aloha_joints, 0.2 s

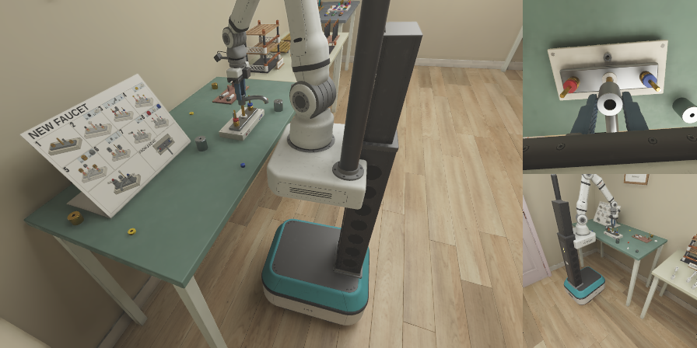R joints 28 8 133 0 38 -25, 380 -171 1004, 2 -1 -100, -6 -100 1, 31. Torso joints 527. Base. Camera -61 795 1457, 29 -71 -64, -95 -31 -8
[0.492, 0.139, 2.314, 0.007, 0.664, -0.434, 0.29, 0.527, 0.000, 0.000, 0.000]

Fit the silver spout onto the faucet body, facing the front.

[0.491, 0.146, 2.314, 0.005, 0.660, -0.432, 0.21, 0.527, 0.000, 0.000, 0.000]
